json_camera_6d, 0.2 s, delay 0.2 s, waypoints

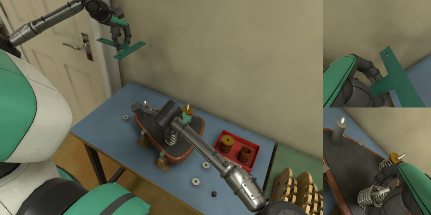R 36 92 741, -2 73 68, 36 -63 69, 36, tips 15 19 124, 24 70 125, 6 70 125, -10 43 56, -22 42 51. L -161 -253 839, -2 72 69, -53 57 -62, 24, tips 14 -28 124, 23 -67 125, 7 -68 125, -10 -43 56, -22 -42 51. Base. Camera 1514, 2 -73 -69
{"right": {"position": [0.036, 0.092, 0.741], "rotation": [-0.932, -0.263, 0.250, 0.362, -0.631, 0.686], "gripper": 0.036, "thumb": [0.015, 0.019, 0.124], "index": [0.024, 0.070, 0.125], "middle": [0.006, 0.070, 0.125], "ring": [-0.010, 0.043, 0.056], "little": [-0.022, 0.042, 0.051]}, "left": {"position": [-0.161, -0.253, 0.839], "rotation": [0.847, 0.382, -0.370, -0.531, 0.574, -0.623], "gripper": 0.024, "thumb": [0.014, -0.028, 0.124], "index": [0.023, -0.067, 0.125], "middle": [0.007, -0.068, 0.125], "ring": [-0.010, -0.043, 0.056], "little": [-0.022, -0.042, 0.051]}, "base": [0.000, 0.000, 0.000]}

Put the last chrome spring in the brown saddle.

{"right": {"position": [0.037, 0.084, 0.734], "rotation": [-0.937, -0.258, 0.237, 0.349, -0.632, 0.692], "gripper": 0.043, "thumb": [0.015, 0.015, 0.125], "index": [0.024, 0.075, 0.125], "middle": [0.006, 0.073, 0.125], "ring": [-0.010, 0.043, 0.056], "little": [-0.022, 0.042, 0.051]}, "left": {"position": [-0.161, -0.254, 0.839], "rotation": [0.851, 0.376, -0.367, -0.525, 0.579, -0.624], "gripper": 0.010, "thumb": [0.017, -0.053, 0.115], "index": [0.021, -0.053, 0.121], "middle": [0.006, -0.055, 0.120], "ring": [-0.010, -0.043, 0.056], "little": [-0.021, -0.041, 0.052]}, "base": [0.000, 0.000, 0.000]}
